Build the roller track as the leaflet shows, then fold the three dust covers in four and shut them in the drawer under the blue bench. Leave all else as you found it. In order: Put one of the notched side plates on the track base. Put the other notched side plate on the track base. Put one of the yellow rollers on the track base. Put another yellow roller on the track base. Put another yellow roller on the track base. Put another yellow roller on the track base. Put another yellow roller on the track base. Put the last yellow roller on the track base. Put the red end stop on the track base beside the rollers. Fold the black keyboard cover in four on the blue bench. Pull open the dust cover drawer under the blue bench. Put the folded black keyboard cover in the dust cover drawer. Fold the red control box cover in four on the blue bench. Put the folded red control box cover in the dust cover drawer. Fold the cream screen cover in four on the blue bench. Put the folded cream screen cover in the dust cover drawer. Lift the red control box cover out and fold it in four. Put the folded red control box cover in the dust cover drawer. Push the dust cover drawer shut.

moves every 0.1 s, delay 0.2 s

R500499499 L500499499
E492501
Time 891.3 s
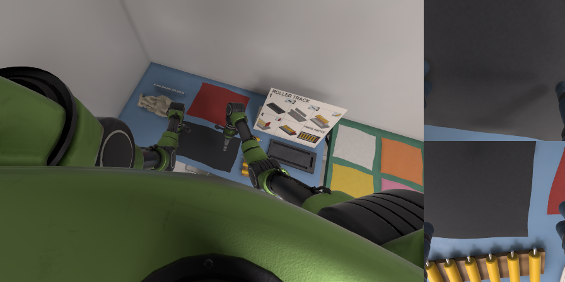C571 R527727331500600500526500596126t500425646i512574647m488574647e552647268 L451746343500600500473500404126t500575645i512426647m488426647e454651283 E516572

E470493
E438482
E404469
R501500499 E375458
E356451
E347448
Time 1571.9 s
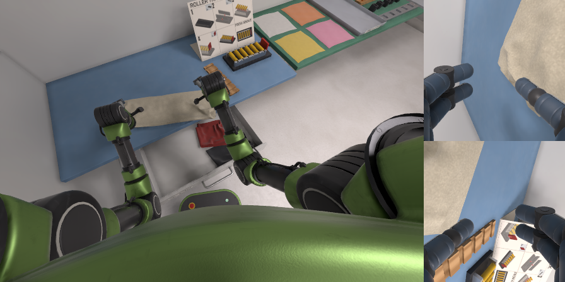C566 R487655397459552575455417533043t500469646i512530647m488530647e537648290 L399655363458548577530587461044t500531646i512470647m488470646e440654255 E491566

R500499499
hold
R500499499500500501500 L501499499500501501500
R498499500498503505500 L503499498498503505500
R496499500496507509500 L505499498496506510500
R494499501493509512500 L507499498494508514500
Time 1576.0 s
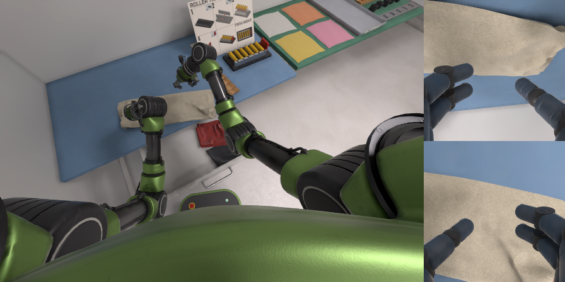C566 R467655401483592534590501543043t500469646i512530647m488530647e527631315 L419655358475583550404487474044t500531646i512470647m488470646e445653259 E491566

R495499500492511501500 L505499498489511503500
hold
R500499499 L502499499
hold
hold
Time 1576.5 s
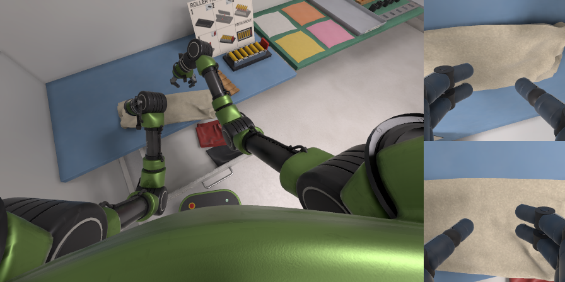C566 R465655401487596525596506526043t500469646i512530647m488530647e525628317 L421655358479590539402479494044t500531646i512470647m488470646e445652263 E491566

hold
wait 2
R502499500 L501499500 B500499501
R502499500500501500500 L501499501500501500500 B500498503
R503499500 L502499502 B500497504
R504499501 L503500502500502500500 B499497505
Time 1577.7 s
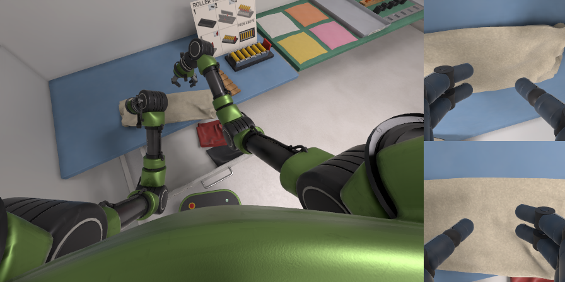C567 R466656395487596524597507524043t500469646i512530647m488530647e526629311 L423656352480590539402479497044t500531646i512470647m488470646e446653257 E491566

R509499502500503500500 L505499507500503500500 B499493512
R510499501500503500500 L505499507500503500500 B499493512
R510499502500503500500 L505499507500503500500 B499492513
R511500503500504500500 L506499509500504500500 B499491514
R512499503501504500500 L507499509501504500500 B499490515
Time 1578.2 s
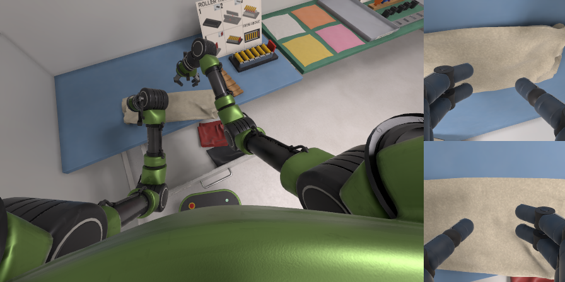C566 R468654394488596525598507520043t500469646i512530647m488530647e525628309 L422654353481590539402479500044t500531646i512470647m488470646e444651257 E491566

R513499503501505500500 L507499510501505500500 B499490516
R514499503500505500500 L507499511501505500500 B499489517
R514499503500505500500 L507499511500505500500 B499489518
R515499503500505500500 L508499512500505500500 B499488518
R515500503500505500500 L509499512500505500500 B499488519
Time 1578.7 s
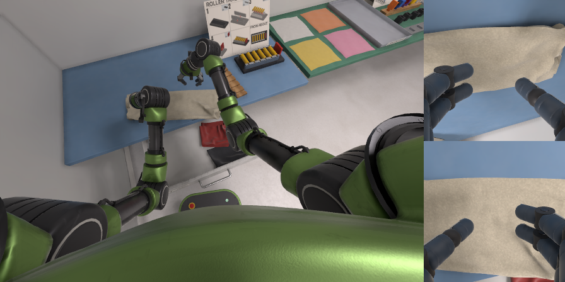C566 R473654400490596526599507515043t500469646i512530647m488530647e528630312 L425654361483590541402479506044t500531646i512470647m488470646e446651262 E491566

R516499503500505500500 L510499512500505500500 B498487520
R517499503500505500500 L510500512500506500500 B498487521
R518499503500506500500 L511499513500506500500 B499486522
R518499502500506500500 L511499513501506500500 B499486522
R518500503500506500500 L511499514500506500500 B498486523
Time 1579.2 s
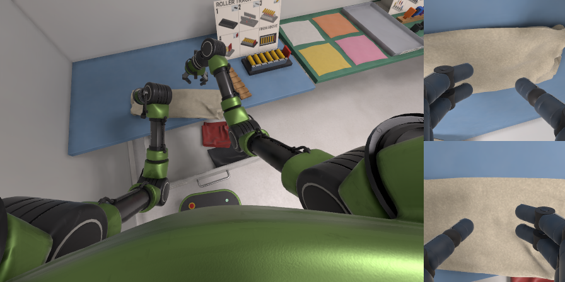C566 R478655403491596526599507509043t500469646i512530647m488530647e530632314 L428655368486590541403479512044t500531646i512470647m488470646e447651267 E491566

R519499503500506500500 L511500514500506500500 B498486523
R519499502500506500500 L512499513500506500500 B499485524
R520499501500507500500 L513499514501507500500 B499484524
R520500502500507500500 L514499514500507500500 B498484525
R521500501500507500500 L514499514500507500500 B498484525
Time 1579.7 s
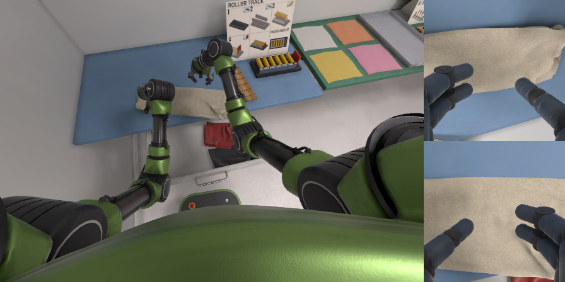C566 R487654404494596527600507500043t500469646i512530647m488530647e533632312 L433654373490590542404479521044t500531646i512470647m488470646e447649270 E491566

R521499500501507500500 L514499513500507500500 B498484525
R521498500501507500500 L514499513501507500500 B499484525
R521499500500507500500 L515499514501507500500 B499484526
R521499500500507500500 L515499514500507500500 B498484526
R521500499500507500500 L515500514500507500500 B498484526
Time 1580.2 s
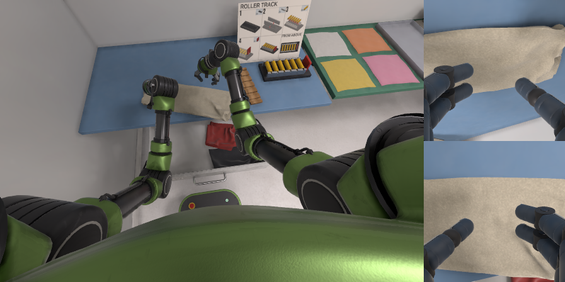C565 R494651408496596528599507491043t500469646i512530647m488530647e537631314 L439651382493590543407479529044t500531646i512470647m488470646e449644276 E491566

R521499498500507500500 L516498512500507500500 B498483526
R522499498500507500500 L516499512501507500500 B498483526
R522500498500507499500 L517499512501507500500 B498483526
R522500498500507499500 L517499512500507500500 B499484526
R521499497500507500500 L517500512500507499500 B499484526
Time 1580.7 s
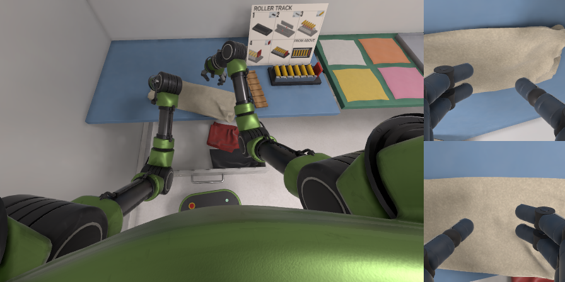C567 R504655403498596528598507481043t500469646i512530647m488530647e541637307 L446655382497590544410479538044t500531646i512470647m488470646e451647274 E491566

R521499497500507500500 L516499512500507499500 B498484526
R521499496500507500500 L516500511500507500500 B498483526
R520499495500507500500 L517499509500507500500 B498484526
R521499495500507500500 L518498509501507500500 B499484525
R520499496500507500500 L517499510501507500500 B499484524
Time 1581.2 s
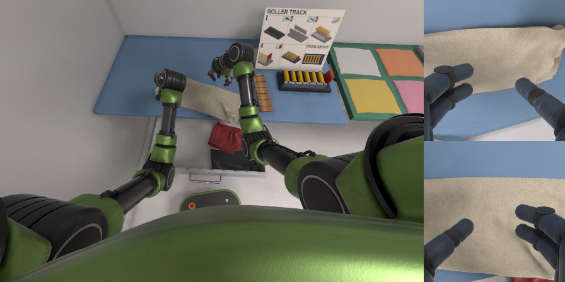C566 R513655402501596528596507472043t500469646i512530647m488530647e544639305 L453655388502590543414479547044t500531646i512470647m488470646e453645279 E491566

R519499496500507500500 L517500509500507500500 B499484524
R519500495500507500500 L517500509500507500500 B498485524
R519499494500507499500 L517499508500507500500 B498485524
R518499494500506499500 L516498507500506500500 B498486523
R517498494500506500500 L516498507500506500500 B499486522
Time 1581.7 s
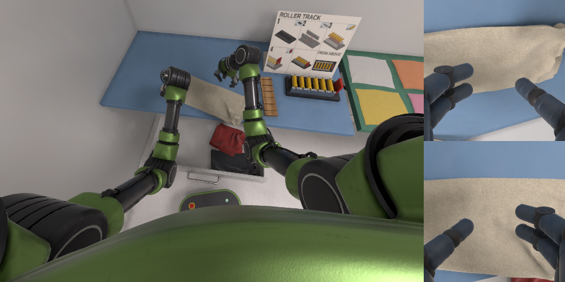C566 R517654405503596527593507463043t500469646i512530647m488530647e544639306 L457654396506590543419479554044t500531646i512470647m488470646e452643284 E491566

R516499494500506500500 L515499507500506499500 B499486522
R516500494500506500500 L515500506500506499500 B499486521
R516500494500506500500 L515499506501506499500 B498487521
R516499493500505500500 L515499505501506500500 B498488520
R514498493500505500500 L514499504501505500500 B499488519
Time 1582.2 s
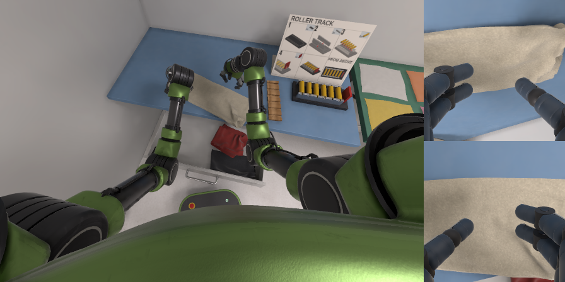C566 R525654403506596527589507456043t500469646i512530647m488530647e546642304 L464654399510590542423480561044t500531646i512470647m488470646e454642287 E491566

R513499493500505499500 L513499504500505500500 B499489518
R513500494500505500500 L513500504500505500500 B499489517
R513500494500505500500 L512500504500505500500 B499490516
R512498494501504500500 L512499503500504500500 B499490516
R511499494500504500500 L511499503500504500500 B499491515
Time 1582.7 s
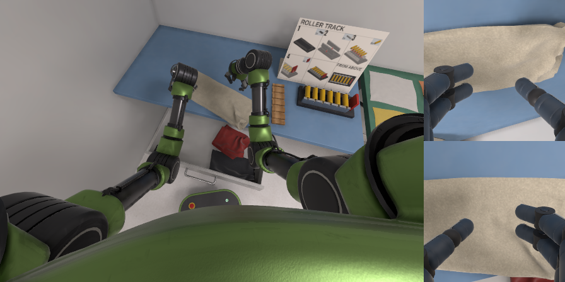C566 R530657395508596526586507449043t500469646i512530647m488530647e547645296 L469657395513590542428479566044t500531646i512470647m488470646e455643283 E491566

R510499494500504499500 L510498502500504500500 B499491514
R509499494500504500500 L509499502500504500500 B499492512
R508499495500504500500 L509499502 B499492512
R508499495500503500500 L508499501500503500500 B499493511
R507499496500503500500 L507499501500503500500 B499494510
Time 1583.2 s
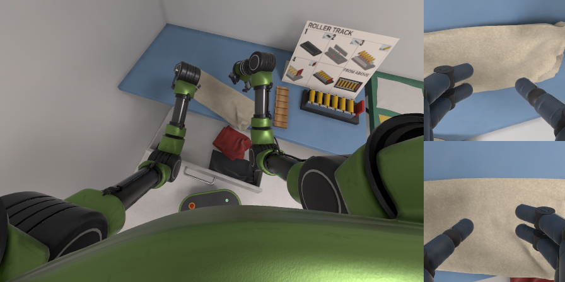C566 R541655398509596526583507445043t500469646i512530647m488530647e555645299 L479655401514590541431479570044t500531646i512470647m488470646e463640288 E491566

R506499496 L506499501 B499495508
R505499496500502500500 L505499501501502499500 B500495507
R504499496 L505499500501502499500 B500496507
R504499497500502499500 L505500500 B500497506
R503499497 L504500500500502500500 B499497504
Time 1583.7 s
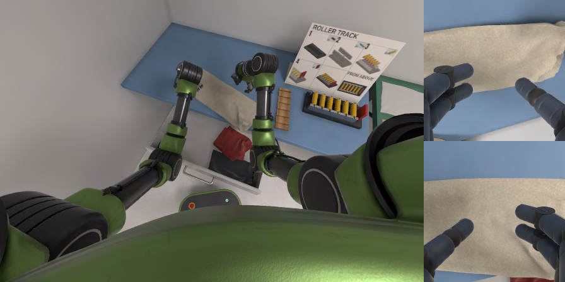C565 R541657395510596526581507442043t500469646i512530647m488530647e553648296 L479657401516590541434479572044t500531646i512470647m488470646e460642288 E491566

B499498503
R501499497
hold
hold
L500499499
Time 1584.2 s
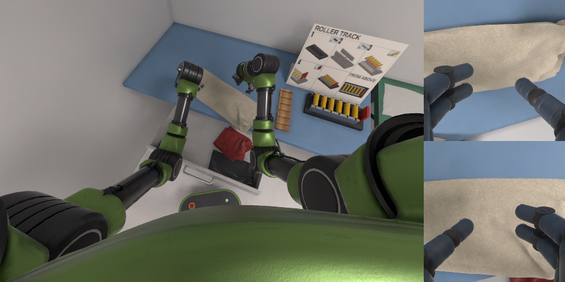C565 R542657395511596525580506441043t500469646i512530647m488530647e553648295 L481657401517590540435479573044t500531646i512470647m488470646e460642288 E491566

L500499499
hold
R500499499
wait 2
R495504507497501501500t500499500m500501500 L504504497495500502500
R491508516495501502500 L509509494491500503500t500501500
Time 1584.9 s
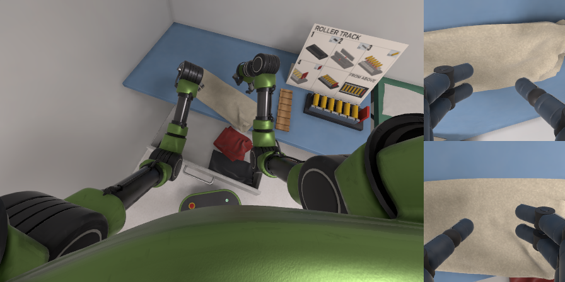C565 R542657394511596525580506441043t500469646i512530647m488530647e553648295 L481657401517590540435479573044t500531646i512470647m488470646e461642288 E491566

R487512524493501503500 L513513492487500505500
R486513527492502503500t500499500i500501500m500501500 L514515492485500505500
R486514527491502503500 L515516491484500506500
R486514527491502503500m500501500 L515515491484500506500i500499500m500499500
R486514527492502503500i500501500 L515515490484500506500
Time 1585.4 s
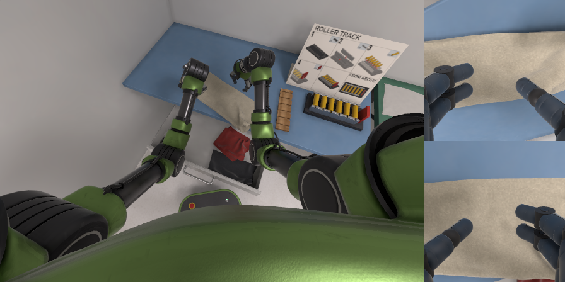C565 R538661402509598517579504439045t500468646i512530647m488531647e552645302 L485662399513595528436486576044t500532646i512470647m488470646e463639291 E491566

R486514527492502504500t500499500i500501500m500501500 L515515491484499506500
R486514527492502504500 L515515491485499505500
R486514527492502503500 L515515492485500505500
R486514525493501503500 L513515492488500504500
R487514523494501502500 L512514492
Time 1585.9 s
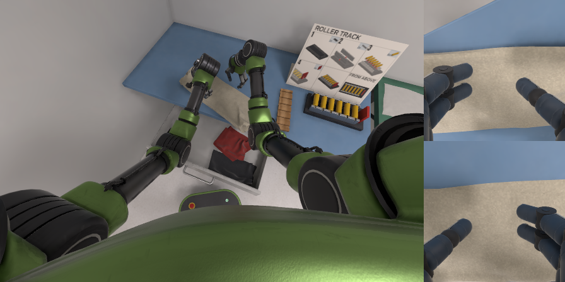C565 R533667412505600505577500437047t500467646i512531647m488531647e551636314 L491668395505600507436498577045t500532646i512469647m488469646e469632298 E491566

R489514519 L510513493
R490513515 L510512494
R491513513 L509512495
R492513511 L508512495500500500500
R493513509 L506513495
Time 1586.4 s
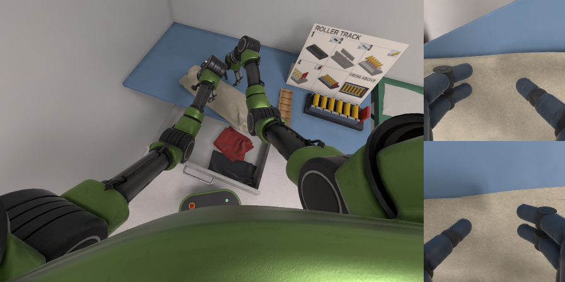C565 R529673420503600498577497436047t500467646i512531647m488532647e549627324 L495674393502600498436502577045t500532646i512469647m488469646e472628300 E491566

R495513506 L505512496
R497513504 L503512498
R498512501 L501511498
R499509500
hold
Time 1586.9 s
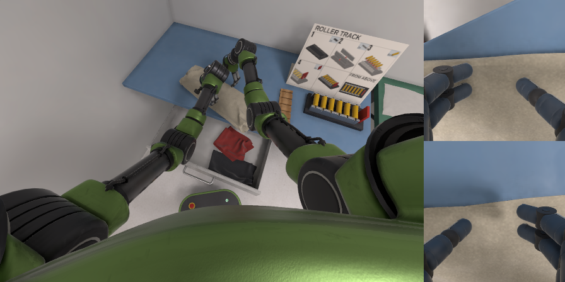C565 R527679424503600498577497436047t500467646i512531647m488532647e548623327 L498679392502600498436502577045t500532646i512469647m488469646e473628300 E491566

L499501499
hold
hold
hold
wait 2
R499498498
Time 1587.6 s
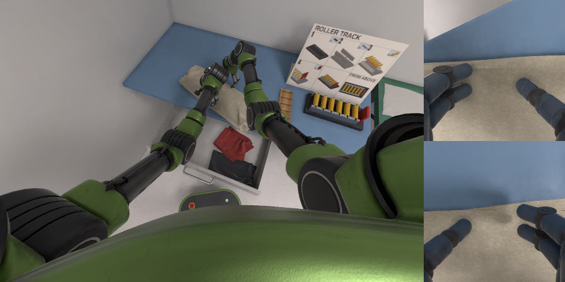C565 R526681424502600498577497436047t500467646i512531647m488532647e548622327 L498681392502600498436502577045t500532646i512469647m488469646e473629300 E491566

R498498498 L498499499
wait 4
R499501498 L499501498500498500500
R499503498 L500503499500495500500
R499506498 L500505499500493500500
R499506498 L500506499500493500500
R499506498 L500505499500495500500
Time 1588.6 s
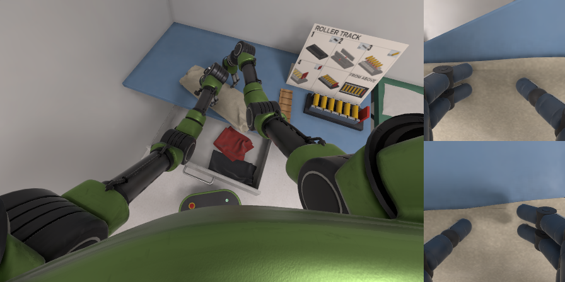C565 R526681424502600499577497436047t500467646i512531647m488532647e547623327 L497681392502600498435503576045t500532646i512469647m488469646e473628300 E491566

R499504498 L499504499
R499503498 L499503499500498500500
R499502498 L499503499
R499502498 L499503499
R499502499 L499503499
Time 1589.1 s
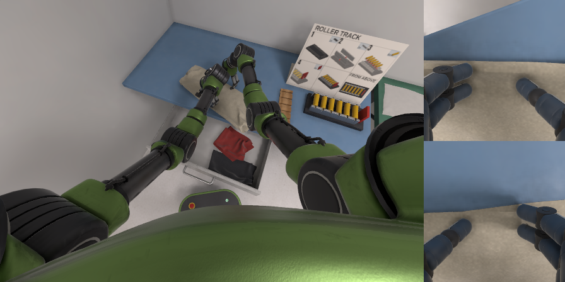C565 R526684424502600498577497436047t500467646i512531647m488532647e547623327 L498683392502600498430503572045t500532646i512469647m488469646e474627301 E491566

hold
hold
R500501498
Lt500501500
hold
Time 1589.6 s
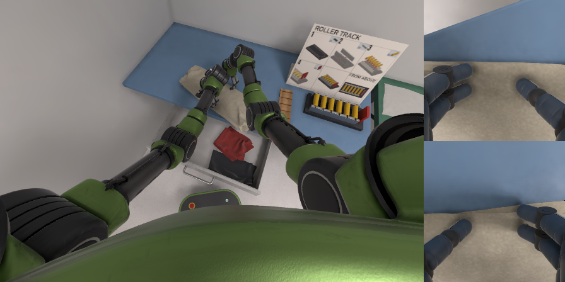C565 R526684424502600499577497436047t500468645i512531647m488532647e547623327 L498684392502600498430502571045t500531645i512469647m488469646e474627301 E491566

hold
Rt500502500i500498500m500498500 Lt500498500i500502500m500502500
Rt500507499i500495499m500494499 Lt500494499i500505499m500504499
Rt500503500i500498500m500498500 Lt500490498i500508498m500507499
Rt500500501 Lm500506499
Rt500502500i500498500m500498500 Lt500491498i500507499m500507499
R500500498t500508498i500493499m500493499 Lt500496500
Rt500514496i500489498m500489498 Li500502500m500503500
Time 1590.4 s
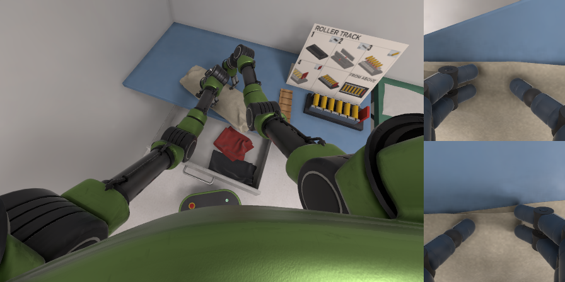C565 R526684424502600499577498436041t500471645i512529646m488529647e547623327 L498685392502600498430502571031t500523644i512476645m488475646e474627301 E491566

Rt500519494i500486496m500485496 Lt500501501i500501501
Rt500512497i500490498m500490498 Li500500501m500500501
Rt500504500 Lt500502501i500500501
Rt500487505i500509503m500509503 Lt500503502i500498501m500499501
Rt500486505i500510503 Lt500504502i500497501m500498501
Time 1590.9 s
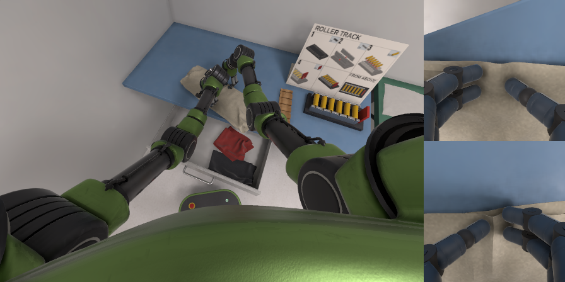C565 R526685424502600498577497436009t500489640i512515643m488514644e547623327 L498685392502600498430503571023t500520644i512480646m488479645e474627301 E491566

Lt500504501
Lt500504501m500498500
Rt500496501 Lt500504501
R499499499 L499499499t500504501
Rt500496501 Lt500504501
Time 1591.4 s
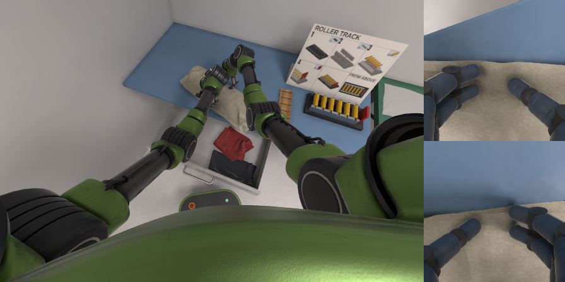C565 R526684424502600499577497436030t500477645i512523646m488523646e547623327 L498684392502600498430502571029t500523645i512477647m488477646e474627301 E491566

Lt500504501
L499500499
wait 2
R500499499t500503499i500498500m500498500 L499498499t500498500i500502500m500501500
R500497499t500501500i500499500m500500501 L499496499t500496499i500504499m500503499
R500496499m500501500 L499495499t500497499i500502499m500502499
R500494499t500498500i500502500m500502500 L499493499t500502500i500497500m500498500
R500494498 Lt500506501i500493501m500495501
R500494498t500497500i500504500m500503500 L499495499
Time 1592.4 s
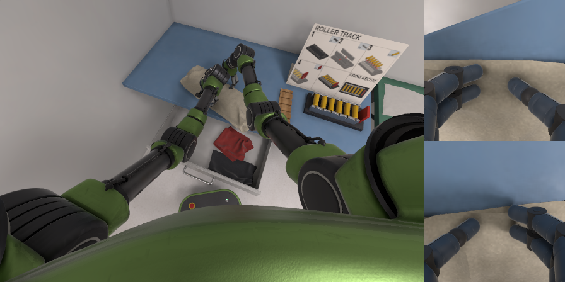C565 R526684424502600498577497436030t500476646i512522646m488523647e547623327 L498684392502600498430503571027t500522645i512480646m488478646e474627301 E491566

R499494499 Lt500506500i500494500m500494500
R499494499t500497500i500504500m500504500 L499497499500500499500t500503500m500496500
R499494499 L499497499t500505500i500494500m500494500
R499494499t500497500i500503500m500503500 L499497499499500499500i500496500m500496500
R500494498 Lt500505500i500495500m500495500
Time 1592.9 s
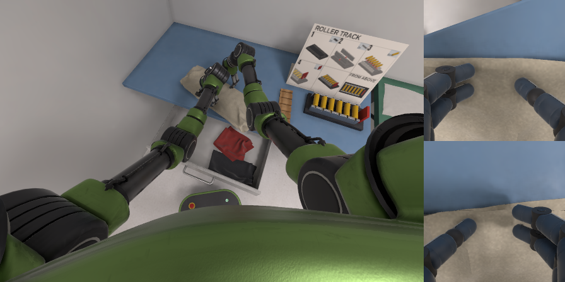C565 R526682424502600499577497436038t500472645i512527646m488527647e547623327 L498682392502600498430503571042t500530646i512471647m488471646e474627301 E491566

R500494498t500497500i500503500m500503500 L500497499
R500494498 Lt500505500i500495500m500495500
R499494499t500496500i500503500m500504500
R499494499 L499500499500500499500t500503500i500497500m500497500
R499494499t500497500i500503500m500503500 L499502499i500498500m500498500
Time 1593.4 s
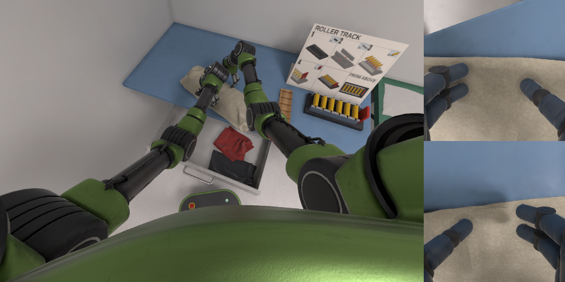C565 R526680424503600499577497436046t500468645i512531646m488531647e547623327 L498682392503600497430504571055t500537646i512465647m488465646e474626301 E491566

R499494499t500498500i500503500 L499504499
R499494498t500497500i500504500m500503500 L499505498
R499493498 L499504498
R499493498t500496500i500504500m500504500 L499504498
R499494499 L499503499
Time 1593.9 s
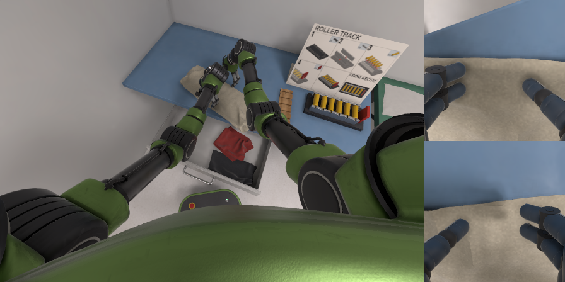C565 R526678424503600499577497436054t500464645i512535646m488535647e547623327 L498683392504600497430505571059t500539646i512462647m488462646e474626301 E491566

R500494499t500498500 L499503499
hold
hold
Lt500501500
hold
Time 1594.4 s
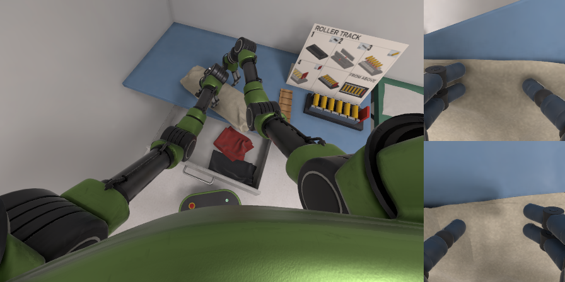C565 R526676424502600499577497436060t500461645i512538646m488538647e547623327 L498684392503600497430504571059t500538646i512462647m488462646e474627302 E491566

hold
L499499498501500501500
L499497498502500502500t500502500
L498497499
L497497501t500501500
L496499501501500501500
L496500501t500499500
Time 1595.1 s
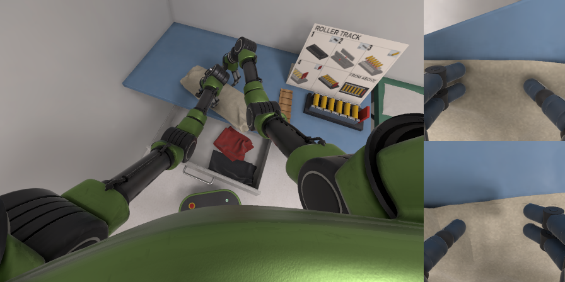C565 R526676424502600498577497436060t500461645i512538646m488538647e547623327 L497684392502600499430502571061t500540645i512462647m488462646e474627301 E491566

L497501500
L498502499
L499502499
L500503499
hold
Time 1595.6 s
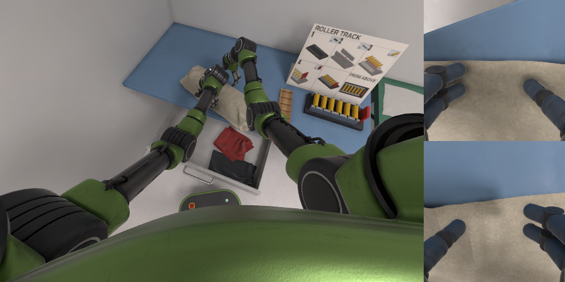C565 R526676424502600498577497436060t500461645i512538646m488538647e547623327 L497684393501600499430501571060t500539646i512462647m488462646e474627301 E491566

hold
R499499499
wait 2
Lt500496500i500503500m500503500
Lt500488498i500509499m500509499
Lt500477495i500518497m500518497
L499501498499500499500t500468488i500526493m500526493
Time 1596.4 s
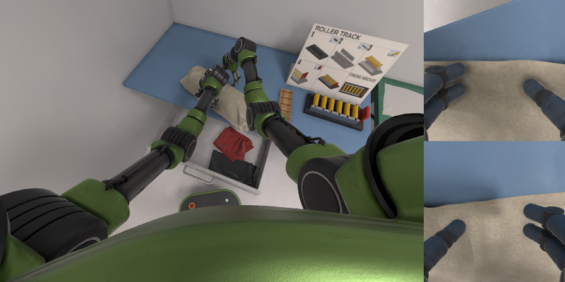C565 R526676424503600499577497436060t500461645i512538646m488538647e547623327 L497685393501600500430501571059t500539645i512462647m488463646e474627301 E491566

Lt500475491i500522494m500522494
Lt500487496i500513497m500513497
Lt500502503i500501501m500501501
Lt500513507i500492504m500492504
Lt500519508i500487505m500487505
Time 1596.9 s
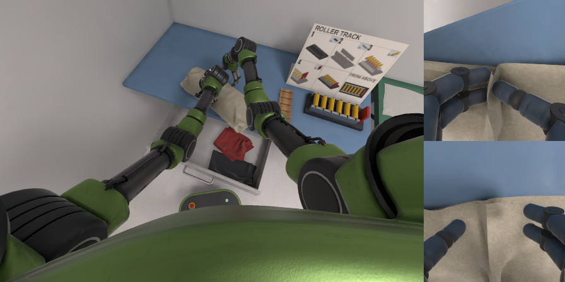C565 R526676424502600498577497436060t500461645i512538646m488538647e547623327 L497685393501600499430502571000t500506636i512489641m488489641e474627301 E491566

L499499499499500499500t500514506i500490504m500490504
hold
Lt500504502
Lt500504501
Lt500504502
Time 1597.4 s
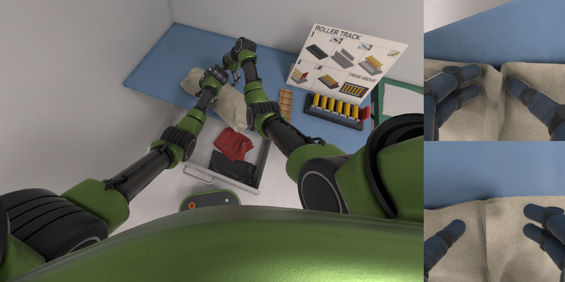C565 R526676424502600499577497436060t500461645i512538646m488538647e547623327 L497685393502600498430502571027t500522645i512477646m488477646e474627302 E491566

Lt500505502
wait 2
Lt500500501i500503500m500503500
Lt500493498i500505499m500505499
Lt500486495i500511497m500510497
Lt500482493i500513496m500512496
Lt500505502i500498501m500498501
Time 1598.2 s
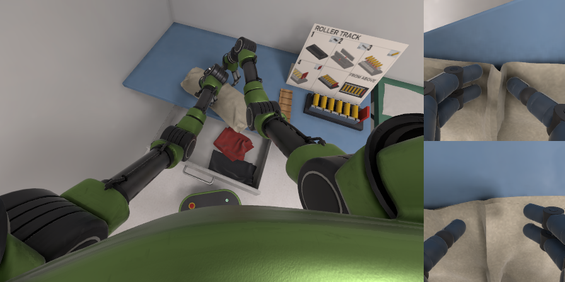C565 R526676424502600499577497436060t500461645i512538646m488538647e547623327 L496684393502600498430503571022t500520645i512481646m488480646e474626302 E491566

hold
Lt500507503i500496502m500496502
Lt500498500i500503500m500502500
Lt500491497i500508498m500507498
Lt500487496i500510497m500510497
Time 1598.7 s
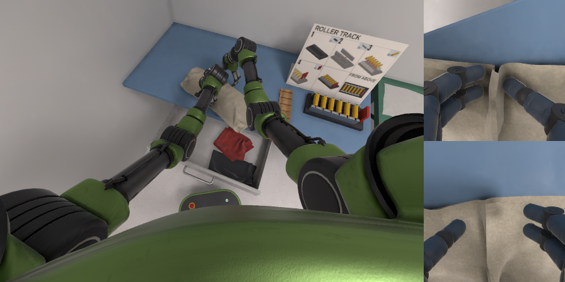C565 R526676424502600499577497436060t500461645i512538646m488538647e547623327 L497685393502600498430503571017t500517644i512483646m488482646e474626302 E491566

Lt500483492i500514494m500514495
Lt500485493i500513495m500513495
Lt500482490i500516493m500516493
Lt500482490i500517493
L499500499t500481489i500518492m500516493
L499501499t500480489m500517493
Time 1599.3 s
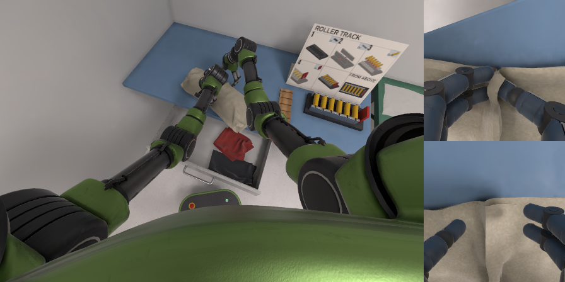C565 R526676424502600499577497436060t500461645i512538646m488538647e547623327 L497685393502600498430503571000t500506641i512491644m488491644e474626302 E491566

hold
Lt500480488m500517492
Li500519491
hold
hold
Lt500480488
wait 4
L499498498
L499495498
L499492499
L499489499
L500488499
L500488499
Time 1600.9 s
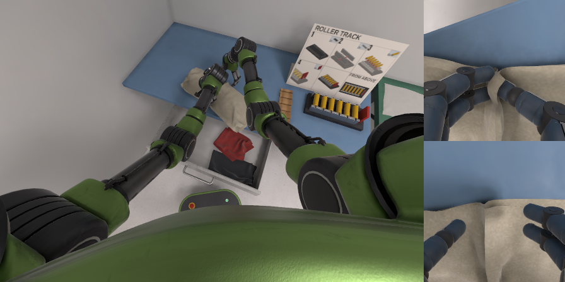C565 R526676424502600498577497436060t500461645i512538646m488538647e547623327 L497684393502600498430503571000t500506641i512492644m488492644e473627301 E491566

hold
L499495499
hold
hold
hold
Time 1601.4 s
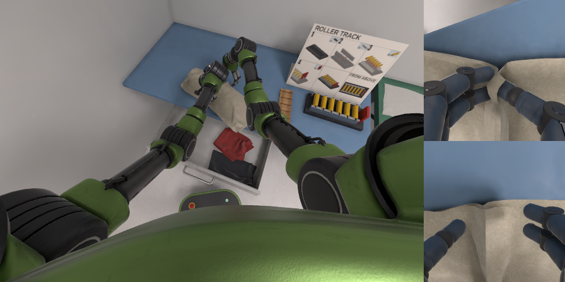C565 R526676424502600498577497436060t500461645i512538646m488538647e547623327 L497681393502600498430503571000t500506641i512492644m488492644e474626302 E491566

R497505498
R495511498
R493516497500500501500
R493517497
R494515498501500501500
R496512498
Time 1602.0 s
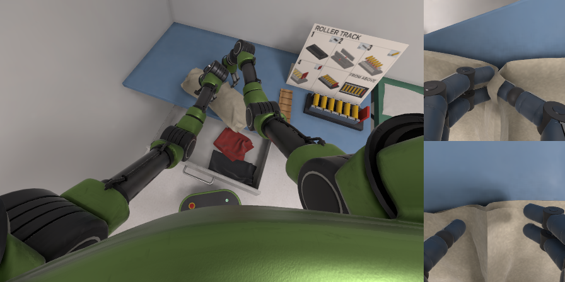C565 R525680424502600498577497436060t500461645i512538646m488538647e547623327 L497681393502600498430503571000t500506641i512492644m488492644e474626302 E491566

R497508498
R498506498
hold
hold
hold
